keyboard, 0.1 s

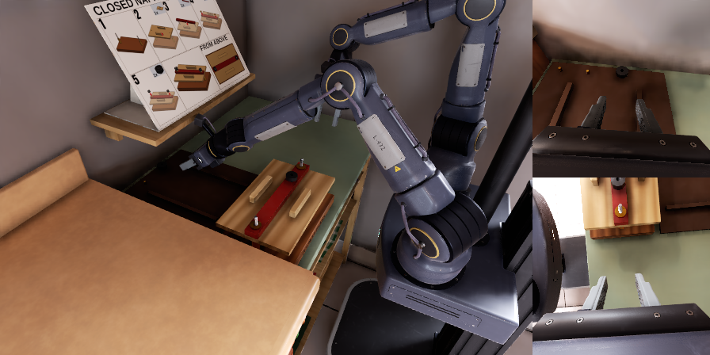R 181 494 918, -16 94 -30, -88 -1 47, 44. L -218 605 860, -70 62 35, 45 0 89, 47. Base. Camera 680, 1 61 79, 100 -1 0

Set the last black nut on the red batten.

L> a10 f8 w5
